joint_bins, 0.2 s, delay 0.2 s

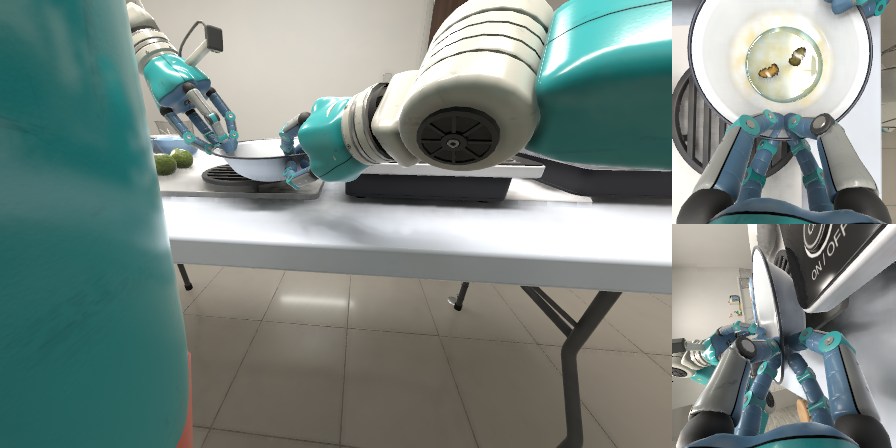R joints 88 -4 -78 84 32 -20 -90, 294 343 823, -1 96 -30, -70 -22 -68, 9, tips 0 -8 122, 14 0 120, 0 15 121, -8 0 124. L joints -30 53 64 133 -75 97 -78, 238 471 827, 39 -38 -84, -6 -92 38, 2, tips 0 8 123, 7 0 122, 0 -8 123, -8 0 122. Torso joints 258. Camera 138 71 875, 57 69 -44, 77 -63 0

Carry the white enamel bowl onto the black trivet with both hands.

126 127 126 125 127 130 128 0 128 128 128 128 128 128 128 128 128 128 128 128 128 126 124 127 125 127 125 0 128 128 128 128 128 128 128 128 128 128 128 128 128
